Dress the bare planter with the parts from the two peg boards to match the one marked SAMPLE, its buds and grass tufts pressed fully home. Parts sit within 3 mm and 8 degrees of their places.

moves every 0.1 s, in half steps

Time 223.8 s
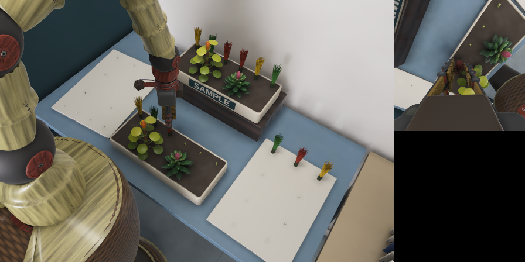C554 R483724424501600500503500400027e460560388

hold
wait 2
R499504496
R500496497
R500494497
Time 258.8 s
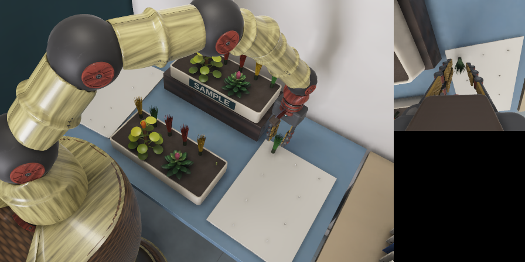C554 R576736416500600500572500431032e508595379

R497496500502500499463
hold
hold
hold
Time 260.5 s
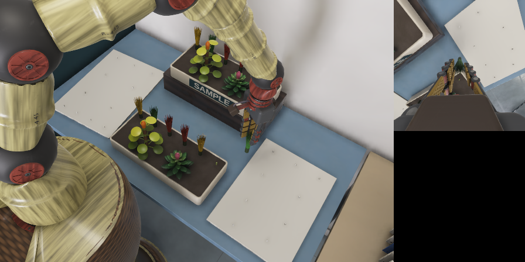C554 R546717404501600501537500407026e489568371

R411464466500526503500
R411466466498528501500
R415472468498532501500
R430482474500534503500
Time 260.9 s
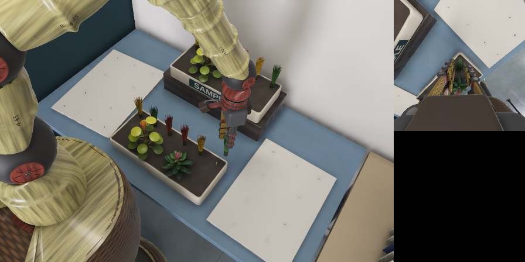C554 R528711397501600500515500401026e477557365

R452490482500532503500
R477500490500520503500
R492508496
hold
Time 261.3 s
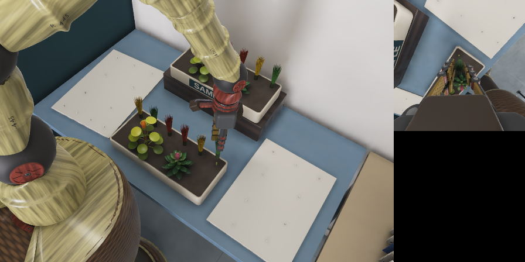C554 R523712395500600500503500400026e474555364

hold
hold
hold
hold
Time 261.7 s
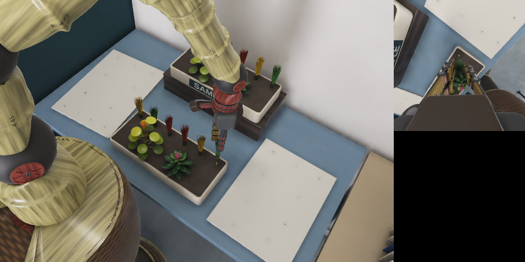C554 R523712395500600500503500400026e474555364

hold
hold
hold
R497510500
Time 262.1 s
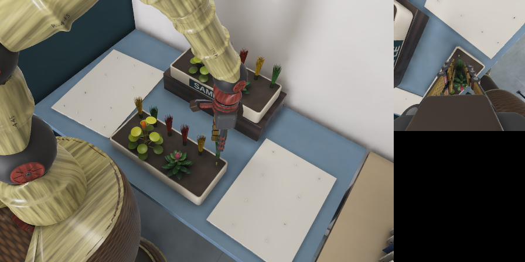C554 R523712395500600500503500400026e474555364

R498522501
R498534501502500499500
R501536502
R499530498
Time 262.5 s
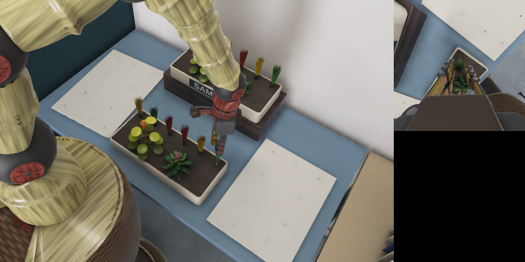C554 R524720396500600501503501400026e478560366

R497518500
R497512500
R496510498
hold
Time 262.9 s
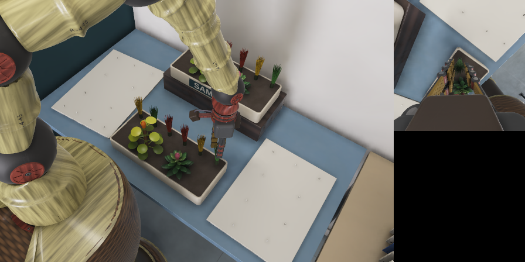C554 R524723396500600501503501400026e480562367

hold
hold
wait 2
R496506498
R496514498
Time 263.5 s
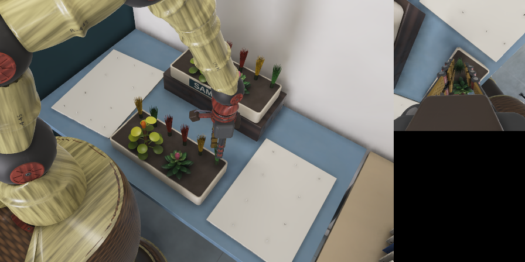C554 R524723396500600501503501400026e480562368

R496518498
R495522497
hold
hold
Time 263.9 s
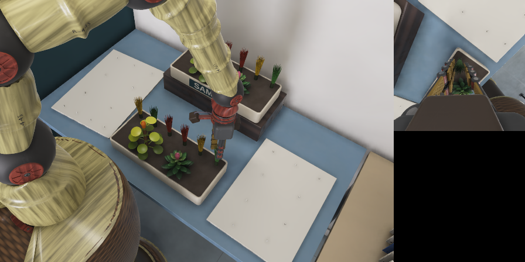C554 R524724396501600501503500400026e481564368

hold
hold
R496504498
R497494500
hold
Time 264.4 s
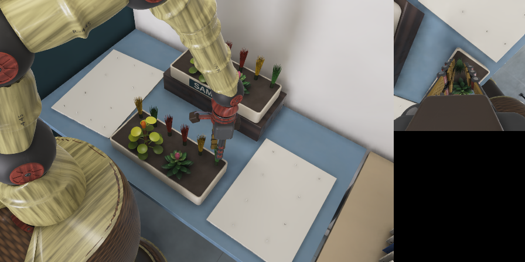C554 R524724396500600500503500400026e481564368

R497494500
hold
hold
hold
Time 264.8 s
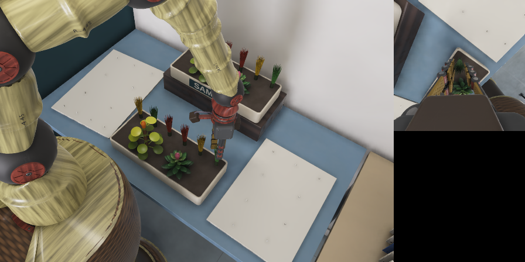C554 R524724396500600501503501400026e480563368

hold
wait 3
R497494500501500502520
hold
hold
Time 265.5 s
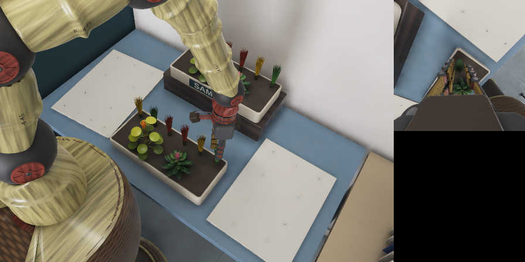C554 R524724396500600501503501400026e481563368

hold
hold
hold
hold
